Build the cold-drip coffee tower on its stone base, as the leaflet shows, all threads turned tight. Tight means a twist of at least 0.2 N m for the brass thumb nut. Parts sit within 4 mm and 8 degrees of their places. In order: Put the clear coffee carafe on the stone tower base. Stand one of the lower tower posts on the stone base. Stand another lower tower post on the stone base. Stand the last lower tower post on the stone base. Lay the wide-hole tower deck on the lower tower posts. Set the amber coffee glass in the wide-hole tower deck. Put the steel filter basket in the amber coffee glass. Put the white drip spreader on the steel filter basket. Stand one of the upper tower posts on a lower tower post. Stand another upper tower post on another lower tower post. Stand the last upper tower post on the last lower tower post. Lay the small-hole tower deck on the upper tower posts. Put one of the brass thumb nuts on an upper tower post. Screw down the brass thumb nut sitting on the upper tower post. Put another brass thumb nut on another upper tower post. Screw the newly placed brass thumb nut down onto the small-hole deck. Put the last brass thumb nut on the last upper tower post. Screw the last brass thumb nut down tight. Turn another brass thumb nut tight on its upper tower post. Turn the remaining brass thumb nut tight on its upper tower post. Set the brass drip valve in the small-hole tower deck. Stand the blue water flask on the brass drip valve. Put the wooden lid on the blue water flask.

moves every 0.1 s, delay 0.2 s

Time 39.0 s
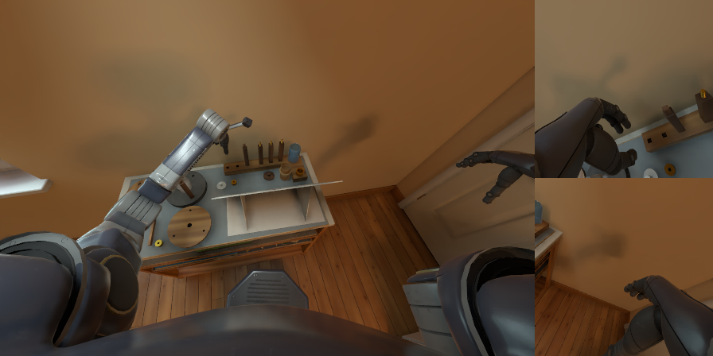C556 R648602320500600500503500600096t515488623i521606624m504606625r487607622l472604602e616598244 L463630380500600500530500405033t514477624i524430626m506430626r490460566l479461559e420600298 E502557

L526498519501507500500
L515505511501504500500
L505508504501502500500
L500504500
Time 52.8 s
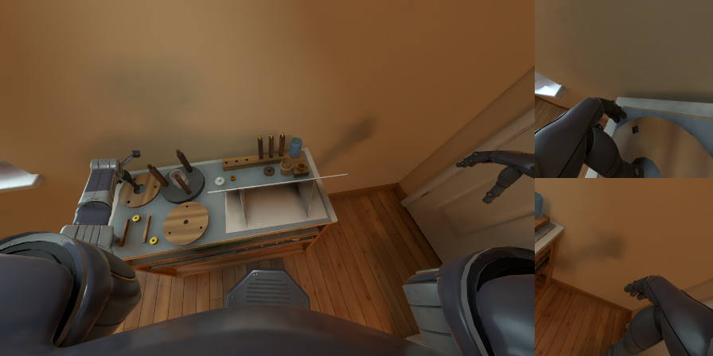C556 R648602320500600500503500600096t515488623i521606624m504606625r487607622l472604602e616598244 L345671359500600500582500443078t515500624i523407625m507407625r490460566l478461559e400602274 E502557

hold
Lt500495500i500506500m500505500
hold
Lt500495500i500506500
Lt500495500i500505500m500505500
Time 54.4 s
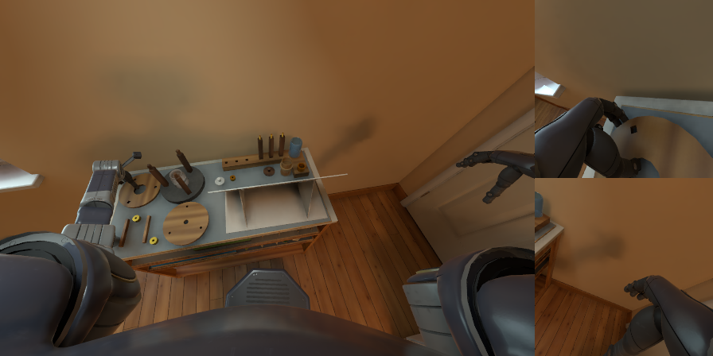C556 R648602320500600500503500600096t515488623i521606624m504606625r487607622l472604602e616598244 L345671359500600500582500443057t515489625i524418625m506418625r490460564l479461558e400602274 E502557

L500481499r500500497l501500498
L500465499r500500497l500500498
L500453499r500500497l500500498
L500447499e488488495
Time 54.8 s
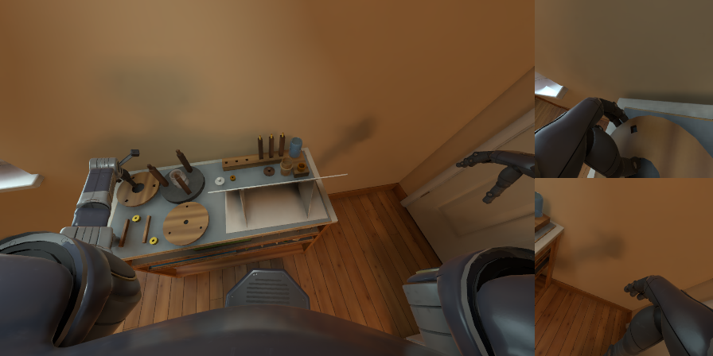C556 R648602320500600500503500600096t515488623i521606624m504606625r487607622l472604602e616598244 L346663359500600500583500444056t515489625i524418625m507418625r490460561l479460555e398602271 E502557

L500447499r500499497l500499498e487485498
L500447500e488485501
L500447500e488484503
L505449500500503499500r499499499l500499498e489483503
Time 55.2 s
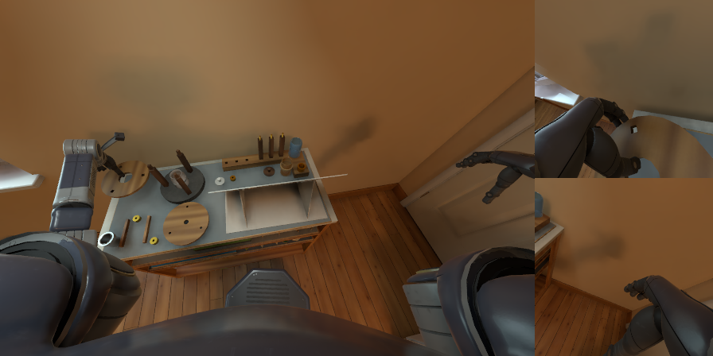C556 R648602320500600500503500600096t515488623i521606624m504606625r487607622l472604602e616598244 L345640359500600500583500444056t515489625i524418625m507418625r490459558l479459553e393597270 E502557

L514453502500507499500e491485502
L523465504500511500500
L531482505500515500500t501471494r500499499
L535495506499517499500
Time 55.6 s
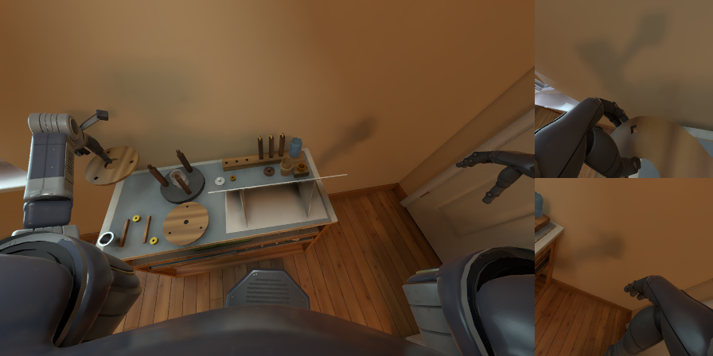C556 R648602320500600500503500600096t515488623i521606624m504606625r487607622l472604602e616598244 L351621360500600500577500436056t515489625i524418625m507418625r490458557l478458551e390592269 E502557

L535501506499518499500
L535502507500518500500
L535502506500517500500e503505498
L536502506500517499500e502503500
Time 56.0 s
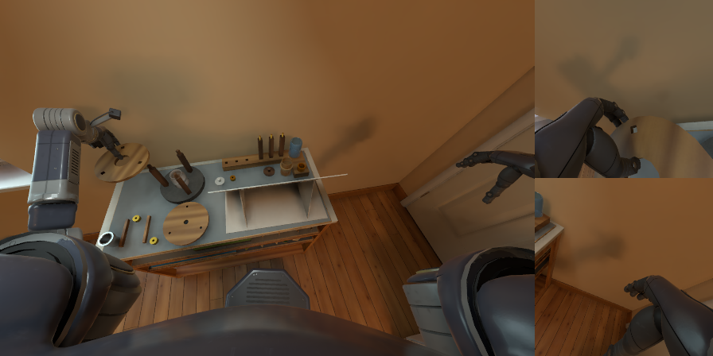C556 R648602320500600500503500600096t515488623i521606624m504606625r487607622l472604602e616598244 L367620364500600500557500418056t515489624i524418625m507418625r490458556l478458551e391595268 E502557

L535502506500517499500e503503501
L536503506500518499500e504503503
L535503506500518499500e504503504
L535502507500517500500e503502506
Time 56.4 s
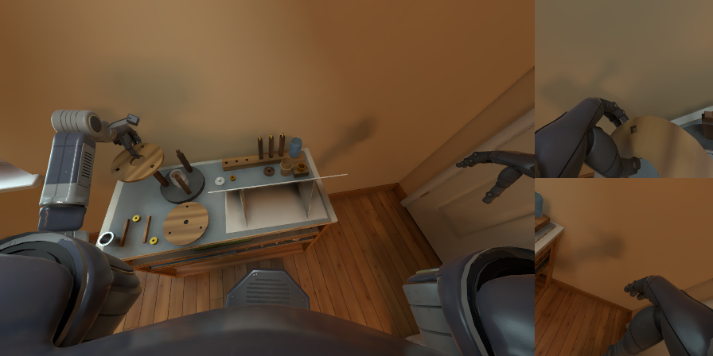C556 R648602320500600500503500600096t515488623i521606624m504606625r487607622l472604602e616598244 L383622367500600500532500405056t515489624i524418625m507418625r490458556l478458551e393597268 E502557

L535502507500517500500
L534502506500517500500
L532501505500516499500
L525504503500512499500
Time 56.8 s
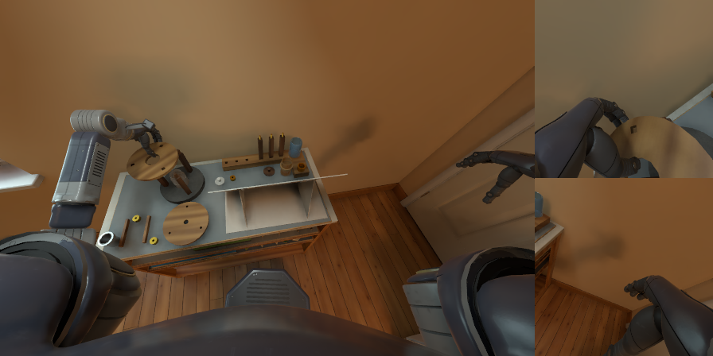C556 R648602320500600500503500600096t515488623i521606624m504606625r487607622l472604602e616598244 L398623370499600500506500400056t515489624i524418625m507418625r490458556l478458551e394598271 E502557

L514509501500507500500
L506509500500503500500
L501504500
hold
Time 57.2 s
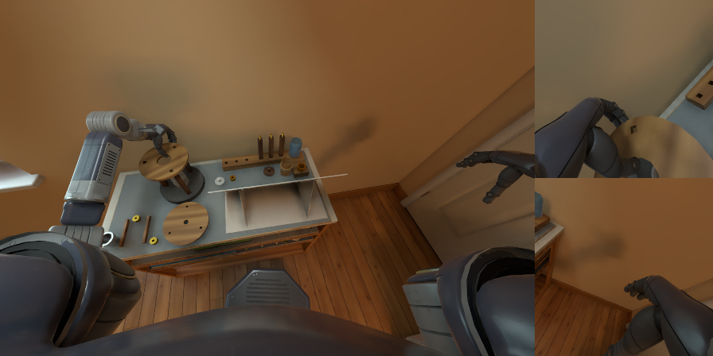C556 R648602320500600500503500600096t515488623i521606624m504606625r487607622l472604602e616598244 L406626372500600500493500400056t515489624i524418625m507418625r490458556l478458551e396599272 E502557

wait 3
L499501499499499500500
L498502500
L499503500
L500503499
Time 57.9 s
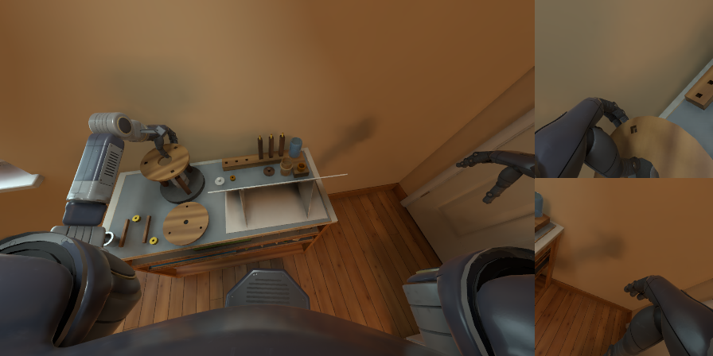C556 R648602320500600500503500600096t515488623i521606624m504606625r487607622l472604602e616598244 L406627372500600499494499400056t515489624i524418625m507418625r490458556l478458551e396599273 E502557

L500504498
L500504499
L500504499t503470494i498516498r500499500
L500504499
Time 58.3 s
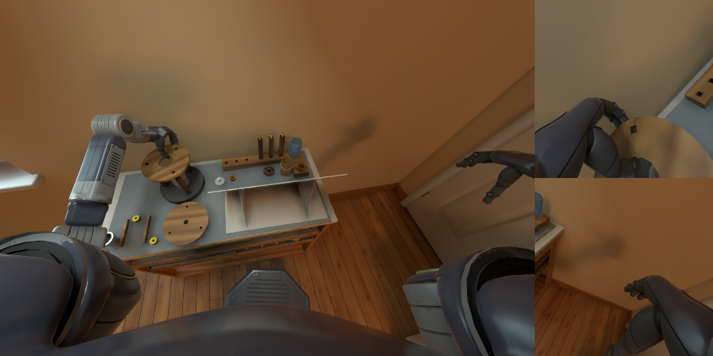C556 R648602320500600500503500600096t515488623i521606624m504606625r487607622l472604602e616598244 L406629372500600499494499400056t515489624i524418625m507418625r490458556l478458551e397600272 E502557

L499504499
L499504499e499498500
L500504499
L499503499
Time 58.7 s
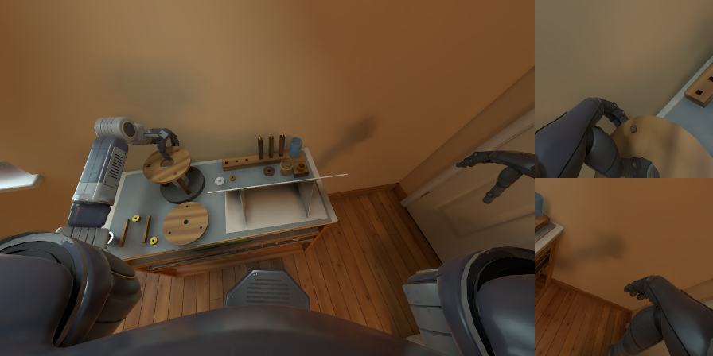C556 R648602320500600500503500600096t515488623i521606624m504606625r487607622l472604602e616598244 L406631372500600499494499400056t516489624i523418625m507418625r490457556l478458551e397601272 E502557

L500504498
L500503498
L500501499
hold
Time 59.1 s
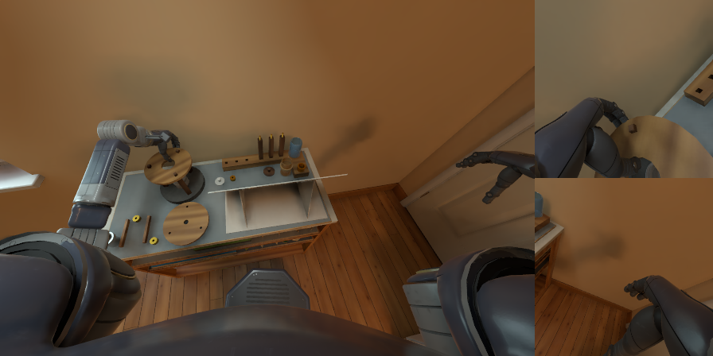C556 R648602320500600500503500600096t515488623i521606624m504606625r487607622l472604602e616598244 L406634372500600500494500400056t516489624i523418625m507418625r490457556l478458551e398601271 E502557

hold
Lt500485499i499508500m500508499
Lt500499500i500500501m500501500
Lt500501500i500498500m500499500
Lt500502500i500497500m500497500
Lt500503500i500496500m500496500
Lt500508500i500493500m500492500r500501502l500501501
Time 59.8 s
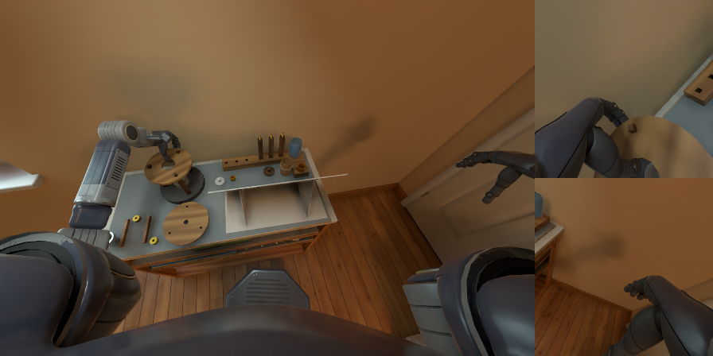C556 R648602320500600500503500600096t515488623i521606624m504606625r487607622l472604602e616598244 L406634372500600499494499400060t515491624i523416626m507416625r490457556l478458551e398601271 E502557

Lr500500504l501503503
Lt500504500r500501504l500501504
Lr500503504l500501503
Lr500503504l500501506
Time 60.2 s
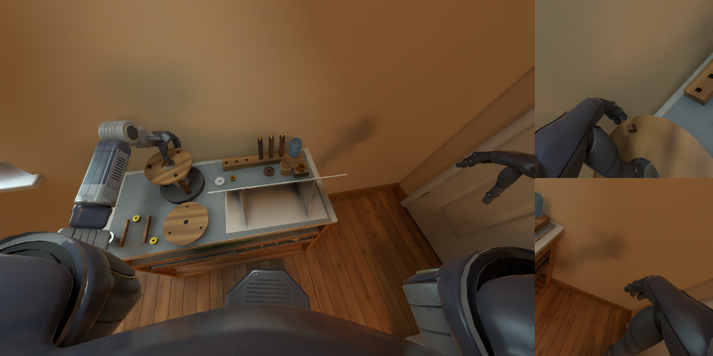C556 R648602320500600500503500600096t515488623i521606624m504606625r487607622l472604602e616598244 L406634372500600499494499400075t515499625i523409626m507409625r490457559l478460553e398601271 E502557

Lr500501504
Lr500499503
L500491499r500500502
L502478499500501500500r500500502
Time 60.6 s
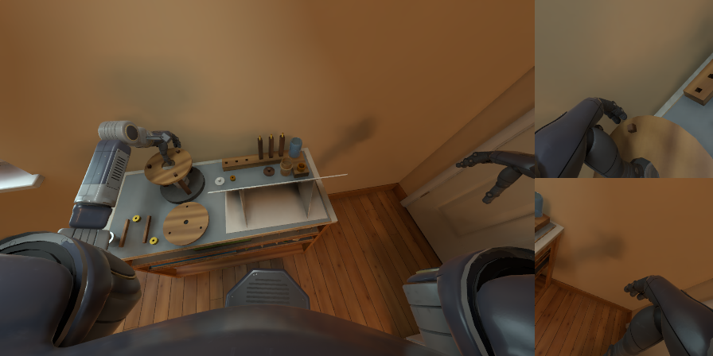C556 R648602320500600500503500600096t515488623i521606624m504606625r487607622l472604602e616598244 L406634372500600499494499400075t515498625i523409626m507408625r490459564l478461559e398601271 E502557

L514474500500505500500
L533481500500511500500
L548491501500515500500e503497513
L553500502500517500500e506499514
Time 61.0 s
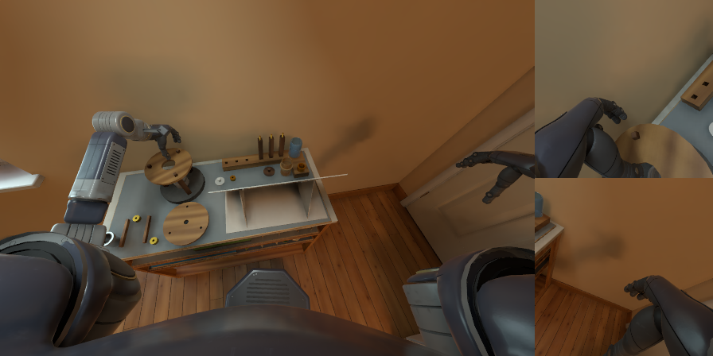C556 R648602320500600500503500600096t515488623i521606624m504606625r487607622l472604602e616598244 L413625373500600499486499401075t515498625i523409626m507408625r490460566l478461559e397599275 E502557

L554505501500517500500e509501514
L554507501500517499500e511501515
L553506501501518499500e513500517
L553506501501518500500e514499519
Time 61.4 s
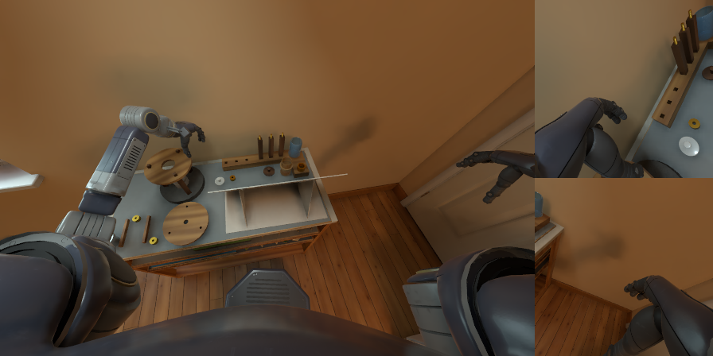C556 R648602320500600500503500600096t515488623i521606624m504606625r487607622l472604602e616598244 L440627374500600499458499409075t515498625i523409626m507408625r490460566l478461559e400598281 E502557

L553506501500517500500e516498521
L553506501500517499500e518497522
L553506501500517499500e519496523
L552506501500517499500e522495524
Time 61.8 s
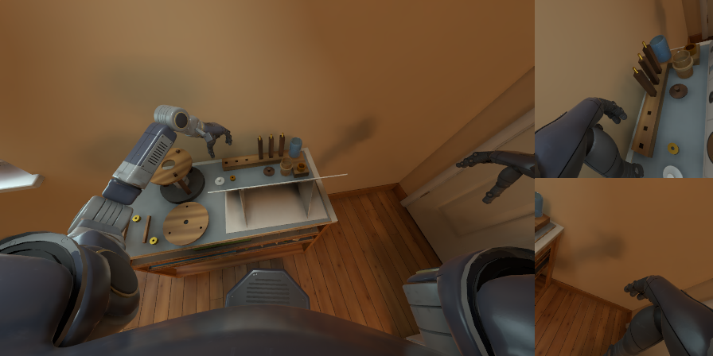C556 R648602320500600500503500600096t515488623i521606624m504606625r487607622l472604602e616598244 L461630375499600500437499422075t515498625i523409626m507408625r490460566l478461559e407598290 E502557

L552506501501517499500e525494525
L552506501501518500500
L553506500500518500500
L553505501500517499500
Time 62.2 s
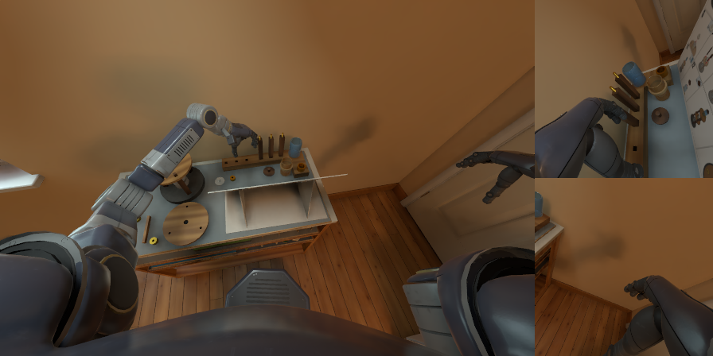C556 R648602320500600500503500600096t515488623i521606624m504606625r487607622l472604602e616598244 L485633376499600500419499442075t515498625i523409626m507408625r490460566l478461559e418595301 E502557

L553506501501517499500
R499499499 L552506501501517499500
L549507501500516499500e544486517
L544512501500514500500e546486513
